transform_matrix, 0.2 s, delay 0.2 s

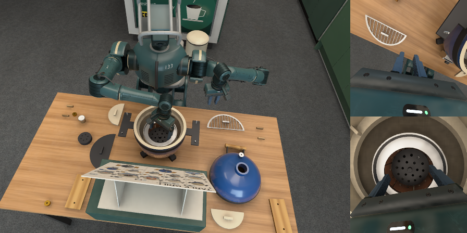R 408 56 899, 19 -9 -98, -50 -87 -2, 103. L 257 303 1001, 1 0 -100, 25 -97 1, 24. Base. Camera 961 133 1879, -56 -1 -83, -10 99 5
right matrix: 0.844 -0.501 0.193 0.408 -0.492 -0.865 -0.095 0.056 0.214 -0.015 -0.977 0.899; gripper: 0.103
left matrix: 0.967 0.254 0.014 0.257 0.254 -0.967 -0.005 0.303 0.013 0.008 -1.000 1.001; gripper: 0.024
base: 0.000 0.000 0.000

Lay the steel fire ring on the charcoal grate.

right matrix: 0.844 -0.500 0.195 0.408 -0.491 -0.866 -0.095 0.056 0.216 -0.016 -0.976 0.893; gripper: 0.107
left matrix: 0.967 0.254 0.015 0.257 0.254 -0.967 -0.005 0.303 0.013 0.008 -1.000 1.002
